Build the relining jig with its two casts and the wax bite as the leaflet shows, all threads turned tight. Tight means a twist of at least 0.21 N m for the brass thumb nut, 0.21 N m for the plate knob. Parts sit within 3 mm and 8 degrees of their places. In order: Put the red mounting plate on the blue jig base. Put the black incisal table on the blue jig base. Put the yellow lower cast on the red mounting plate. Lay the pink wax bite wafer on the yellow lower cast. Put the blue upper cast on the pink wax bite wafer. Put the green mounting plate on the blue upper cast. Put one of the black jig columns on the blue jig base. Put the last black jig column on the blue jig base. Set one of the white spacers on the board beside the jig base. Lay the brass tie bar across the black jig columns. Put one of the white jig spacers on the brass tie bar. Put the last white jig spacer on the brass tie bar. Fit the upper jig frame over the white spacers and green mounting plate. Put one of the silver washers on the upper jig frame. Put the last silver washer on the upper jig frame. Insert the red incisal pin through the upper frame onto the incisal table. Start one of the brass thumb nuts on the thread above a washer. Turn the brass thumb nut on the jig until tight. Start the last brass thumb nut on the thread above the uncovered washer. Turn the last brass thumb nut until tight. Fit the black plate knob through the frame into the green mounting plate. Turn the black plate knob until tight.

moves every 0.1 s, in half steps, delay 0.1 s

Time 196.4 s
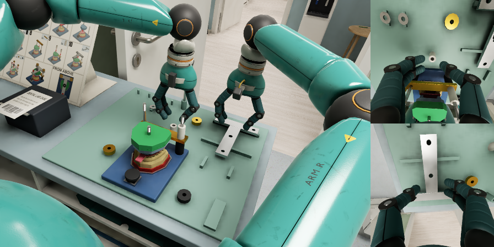C537 R541600389495600501410495542048t500467646i512532647m488532647e562547317 L501598389498600502591503459029t500524645i512478647m488478647e429534377

hold
hold
L501518502t500496500i500504500m500504500
L499536503i500505500m500505500
L498540501t500496500i500505500m500505500
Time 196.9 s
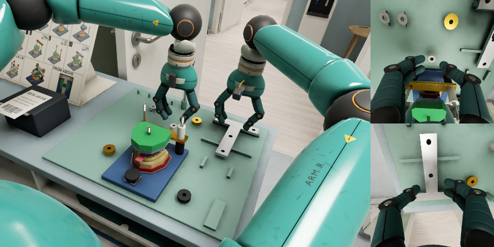C537 R541599389495600501410495542048t500467646i512532647m488532647e562547317 L501599389498600502591503459027t500523645i512478647m488478647e429535378

L500528500t500496500i500505500m500505500
L500518500t500496500i500505500m500505500
L500512500t500496500i500505500m500505500
L500506500t500496500i500505500m500505500
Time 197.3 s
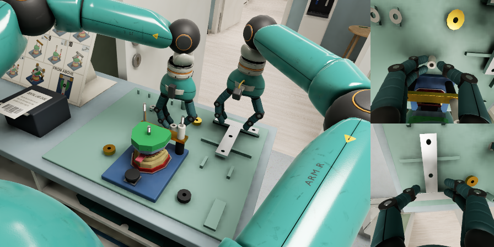C537 R541599389495600501410495542048t500467646i512532647m488532647e562547317 L501606389498600502591503459016t500517645i512485647m488485647e429537379

Lt500496500i500505500m500505500
Lt500501500i500505500m500503500
Lt500499500i500501500m500501500
Lt500496499i500502499m500503499
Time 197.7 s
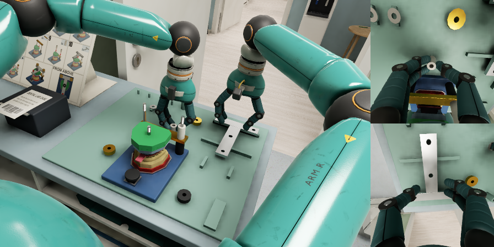C537 R541599389495600501410495542048t500467646i512532647m488532647e562547317 L501606389498600502591503459009t500515646i512489647m488488647e429538379

Lt500491497i500504498m500505498
Lm500506497
L500498500t500492497i500506498m500507497
L500482500
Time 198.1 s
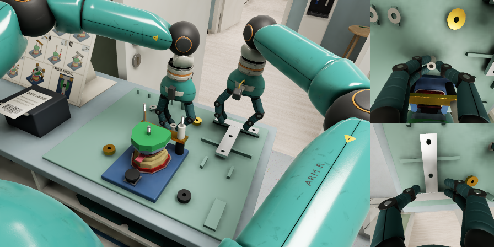C537 R541600389495600501410495542048t500467646i512532647m488532647e562547317 L501606389498600502591503459007t500514645i512490647m488489647e429538379

L497460499
L492432497e490466485
L484410492e482456482
L472400483e471452482
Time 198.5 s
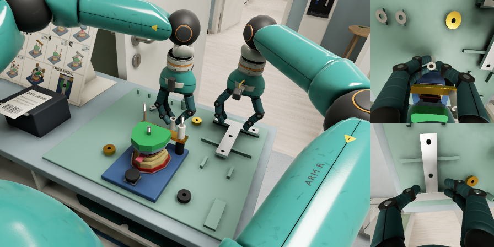C537 R541600389495600501410495542048t500467646i512532647m488532647e562547317 L500598389498600502591503459007t500514645i512490647m488489647e428534378

L461406477e461454483
L447418470e448456484
L439430467
L445460471
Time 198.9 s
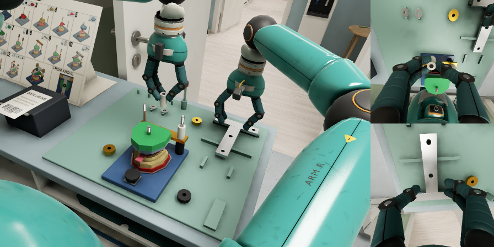C537 R541600389495600501410495542048t500467646i512532647m488532647e562547317 L492578384498600502591503459007t500514645i512490647m488489647e419524374

L459486478t500491496i500507497m500507497
L480500487
L494500496t500491497
hold
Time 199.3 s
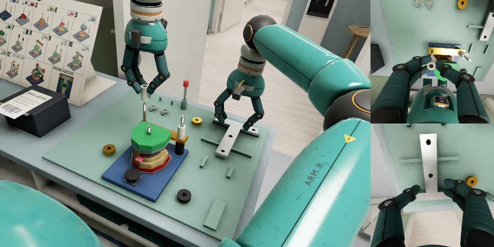C537 R541599389495600501410495542048t500467646i512532647m488532647e562547317 L483573379498600502591503459007t500513645i512490647m488489647e410520373

hold
L501508502503500501500
L501514502
L501518502503500501500
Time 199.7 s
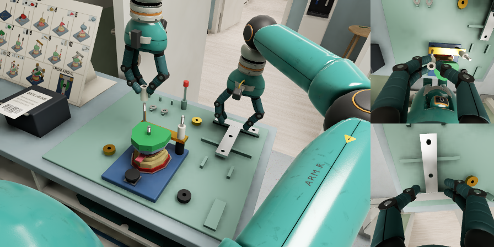C537 R541599389495600501410495542048t500467646i512532647m488532647e562547317 L483573379498600503591503459007t500513645i512490647m488489647e410520373

L501522502
L500534500
L500546500
L498556501
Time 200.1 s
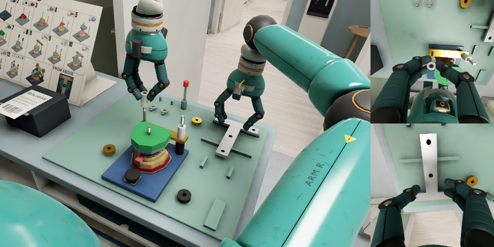C537 R541599389495600501410495542048t500467646i512532647m488532647e562547317 L483578379497600504591504459007t500513645i512490647m488489647e411522374

L501560502e500514511
L501544502
L500526500
L500512500
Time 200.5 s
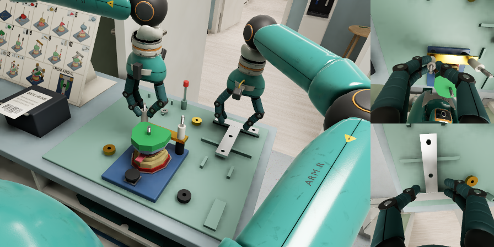C537 R541599389495600501410495542048t500467646i512532647m488532647e562547317 L483590379497600504591504459007t500513645i512490647m488489647e411525377

hold
hold
R502520504t500505500i500495500m500495500 L501502502t500496498i500503499m500504499
R502538506 L501504502t500499500i500501500m500501500
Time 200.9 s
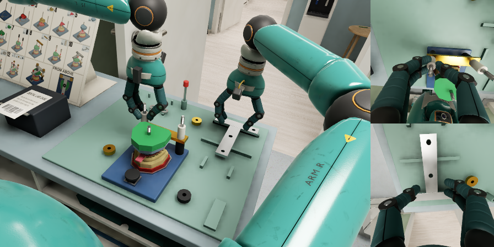C537 R541599389495600501410495542048t500467646i512532647m488532647e562547317 L483591379497600504591504459007t500513645i512490647m488489647e411526377

R502540504t500505500i500495500m500495500e503510501 Lt500501500i500499500m500498500
R501530502t500505500i500495500m500495500 L501500502t500503500i500497500m500497500
R501518502502500499500t500505500i500495500m500495500 L500488500t500504500i500496500m500496500
R500514500t500505500i500495500m500495500 L499474503t500508500i500490500m500492500
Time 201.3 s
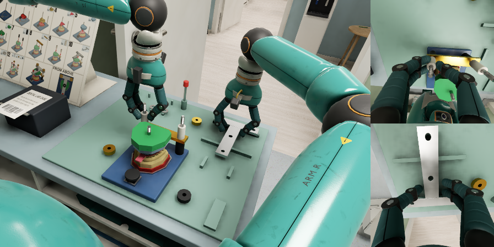C537 R541607390495600501410495542036t500473646i512526647m488526647e563550317 L483591380497600504591504459010t500515646i512489647m488487647e411526377

Rt500501500i500495500m500495500 L500468515500494500500t500508500i500490500m500491500
Rt500499500i500499500m500495500 L502472536499486498500t500505500
Rt500507498i500496499m500497499 L504480563498478496500m500497500
Rt500518494i500490497m500490497 L505486587498470496500
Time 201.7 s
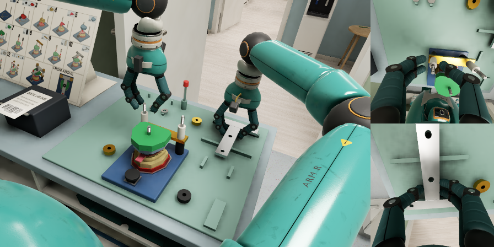C537 R541608390495600501410495543030t500475646i512522647m488522647e563550317 L483585383498600503593503463028t500524646i512479647m488478647e410525376

Rt500527489i500482494m500484494 L506492599498464496500
Rt500527488i500480492m500481492 L505496602498462496500e526516507
Ri500478492m500479492 L504502600500464496500
R500496500 L505504591500468496500
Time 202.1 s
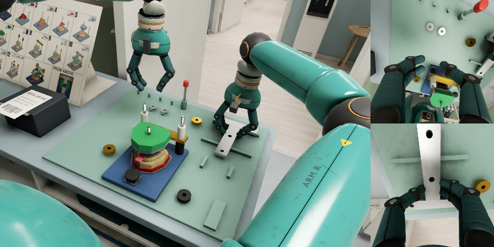C537 R541609390495600501410495543026t500478645i512522646m488521646e563550317 L484583403500600501599500487029t500524646i512478647m488478647e414529378

R497482499 L503506570499474498500
R492464497i500479492 L502506547499482498500
R478440487 L502502521
R461422479 L500500506502498499500
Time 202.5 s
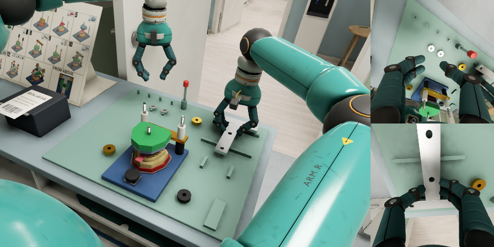C537 R540605390495600501410495542026t500478645i512521646m488521646e563549317 L485584419502600500600498507029t500524646i512478647m488478647e420534380

R446416472e485454491
R435424468e483452490
R429432464
R427436463
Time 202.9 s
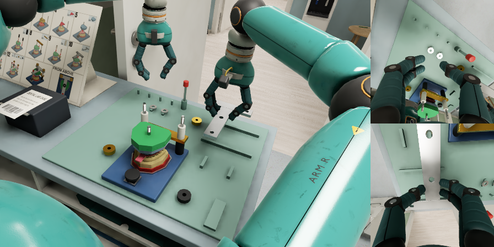C537 R530589384496600502410495542026t500478645i512521646m488521646e560540315 L485584420502600501600498508029t500524646i512478647m488478647e421534380

R421442461
R418450458
R414460457e475466497
R411472456e471466499
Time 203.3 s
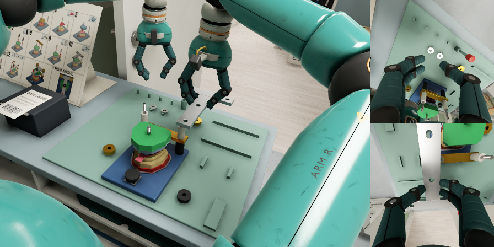C537 R513576375496600501410496542026t500478645i512521646m488521646e556533314 L485584420502600501600498508029t500524646i512478647m488478647e421534380

R410494454e474476504
R415512457e477486507
R435518468
R459520480
